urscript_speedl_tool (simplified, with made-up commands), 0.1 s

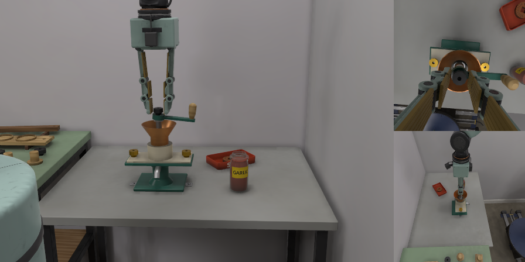R -114 267 1226, 0 100 0, 99 0 -12, 37. Base. Camera 512, 0 27 96, 100 1 0

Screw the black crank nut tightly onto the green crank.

speedl(in_tool([0.000, 0.000, 0.000, 0.00, 0.00, -1.25]), a=5)
rq_move(202)
set_base([0.000, 0.000, 0.00])
